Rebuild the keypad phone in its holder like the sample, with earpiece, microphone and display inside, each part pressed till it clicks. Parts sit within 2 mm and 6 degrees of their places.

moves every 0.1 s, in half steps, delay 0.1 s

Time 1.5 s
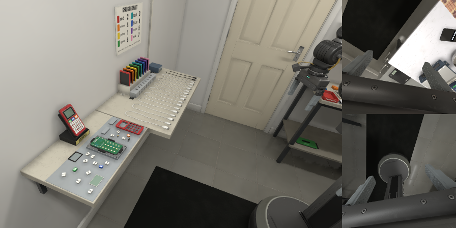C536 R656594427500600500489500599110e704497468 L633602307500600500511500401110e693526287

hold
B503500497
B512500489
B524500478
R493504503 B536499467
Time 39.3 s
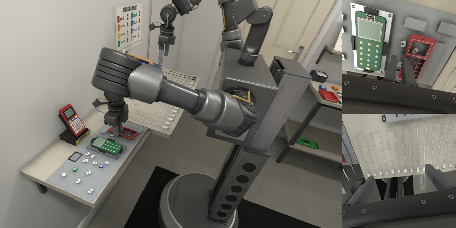C536 R507594498500600500522500598110e566497521 L468652415500600500533500594026e479553363

L515504526500500500535
L507506510
hold
hold
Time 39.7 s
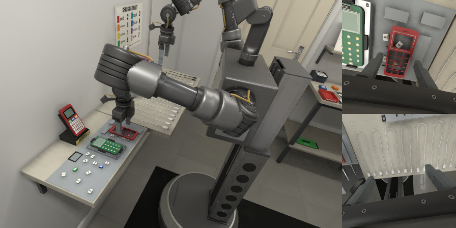C536 R507594498500600500522500598110e566497521 L471653420500600499533501594068e478554367

hold
L500500500
L497504499e501496502
L497510499
L500516500
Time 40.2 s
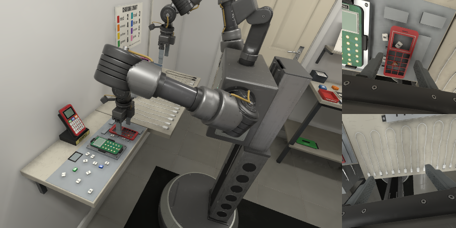C536 R507594498500600500522500598110e566497521 L470654420500600500533500594068e478554367

L503520501
L500518500
L500512500
L500508500
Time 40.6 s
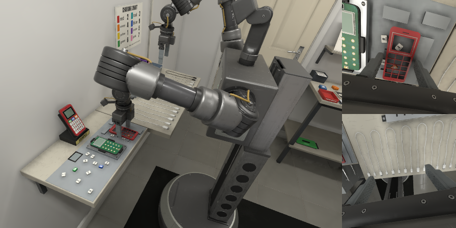C536 R507594498500600500522500598110e566497521 L470657420500600500533500594068e478556368

hold
hold
L500500500500500500494
hold
hold
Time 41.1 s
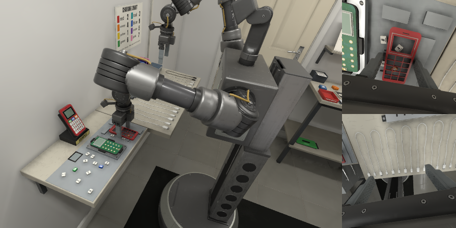C536 R507594498500600500522500598110e566497521 L470658420500600500533500594068e477557368

hold
L500498500500500500494
hold
L500500500500500500494
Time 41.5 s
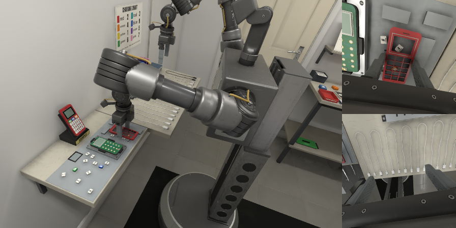C536 R507594498500600500522500598110e566497521 L470658420500600500533500594058e477557368

hold
hold
hold
L499490498
L497482493
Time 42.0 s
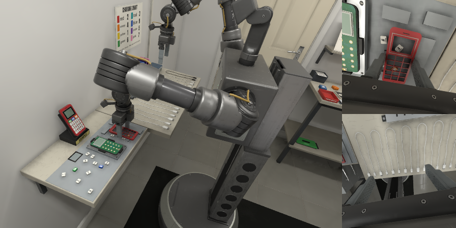C536 R507594498500600500522500598110e566497521 L470657420500600500533500594057e478557368

L487472475
L474470450
L457476420
L449490400e516492419
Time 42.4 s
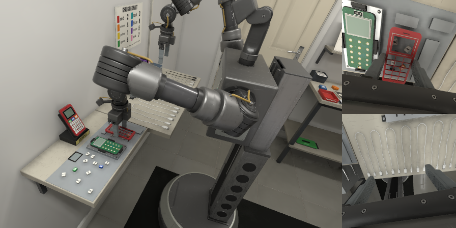C536 R507594498500600500522500598110e566497521 L465652410500600500533500594057e480553358

L452500407e512506427
L462502431500500500500e508518442
L480504463e503518466
L492504486e500512485
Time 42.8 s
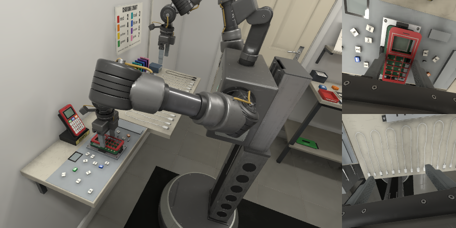C536 R507594497500600500522500598110e566497521 L457652396500600500533499594057e481556346

hold
hold
hold
L500502500
L500504500
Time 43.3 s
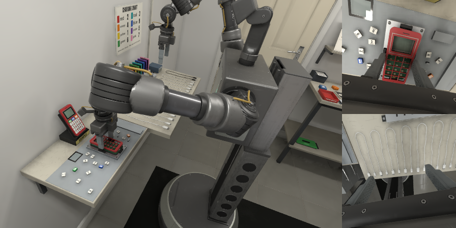C536 R507594498500600500522500598110e566497521 L457653395500600500533500594057e481556346

L500506500
L500510500
L502512499
L502512499
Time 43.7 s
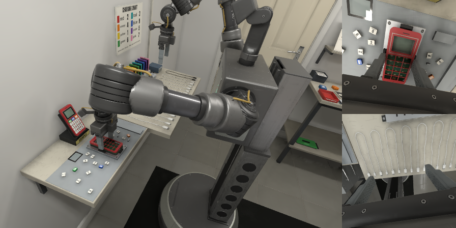C536 R507594498500600500522500598110e566497521 L457654395500600500533500594057e481558346

L500508500
hold
L500506500
hold
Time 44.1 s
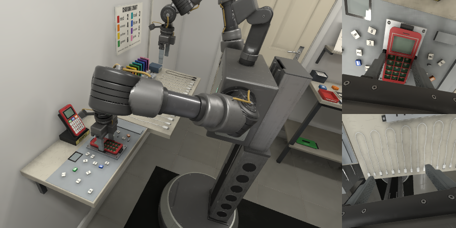C536 R507594498500600500522500598110e566497521 L457655395500600500533500594057e481558346

hold
L500502500500500500510
L500500500500500500506
hold
L500498500
L500492500
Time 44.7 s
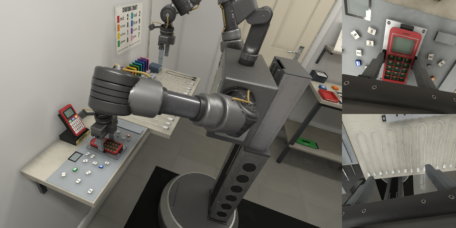C536 R507595498500600500522500598110e566497521 L457655395500600500533500594063e481558346

L500488500
L500490500
L498494496
L497496488
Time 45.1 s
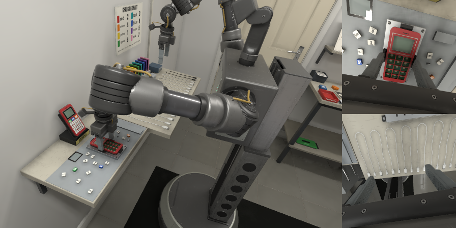C536 R507594498500600500522500598110e566497521 L457654395500600500533500594063e481557345

L492498477
L490500467
L489502463
L492502471
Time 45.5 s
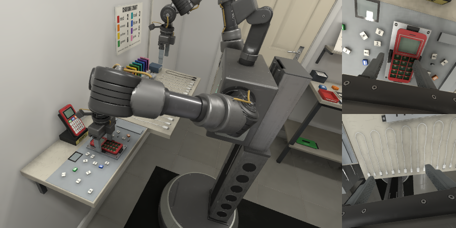C536 R507594498500600500522500598110e566497521 L455653390500600500533500594063e482557341

L495502483
L497504493
L499510498
L500516500
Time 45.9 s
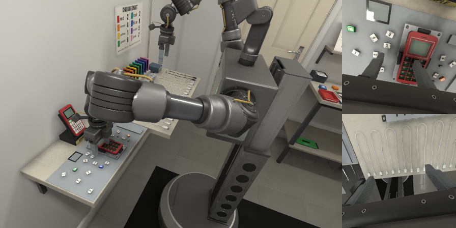C536 R507594498500600500522500598110e566497521 L454654387500600500533500594063e483558340

L500520500
L500522500
L500524500
L500522500497500499500
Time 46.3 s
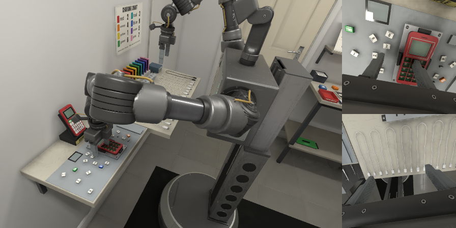C536 R508594497500600500522500598110e566497521 L454655387500600501533499594063e483559339

hold
hold
L502514499
L502506499
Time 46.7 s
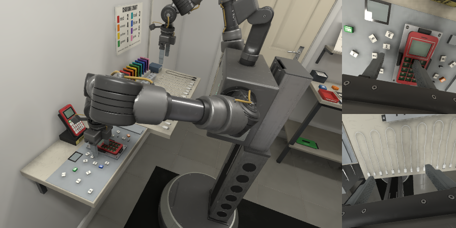C536 R508594497500600500522500598110e566497521 L454655387500600502533498594063e483559338

L500492500
L497480499496504500494e503478512
L490476498498520501500
L480484493498542501500e500494504
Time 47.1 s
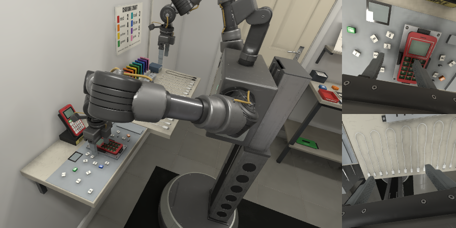C536 R507594498500600500522500598110e566498521 L453652387500600500538499592057e483556340

L465496489500570500494e494508507
L450502484500596500500
L438502481500612500494
L438500481498616501500
